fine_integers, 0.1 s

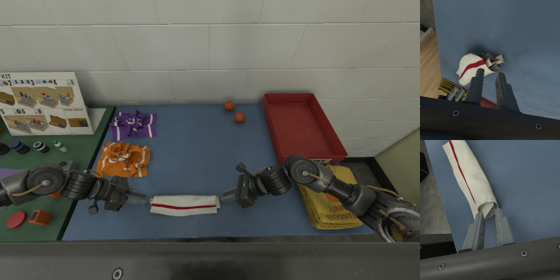R 328 -59 857, -2 70 -71, 92 -26 -28, 18. L 321 253 857, 2 -70 -72, 92 30 -26, 20. Base. Head 0 54. Camera 122 0 1510, 58 0 -81, 0 -100 0
32824,-5917,85652,-20158,-13607,-5345,1768,32109,25346,85677,14030,21548,-8591,2020,0,0,0,-13,9489

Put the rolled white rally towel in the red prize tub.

32740,-5371,86779,-20226,-14321,-5212,2668,33024,25692,86819,15918,20561,-7424,2520,-16,0,1,-24,9489
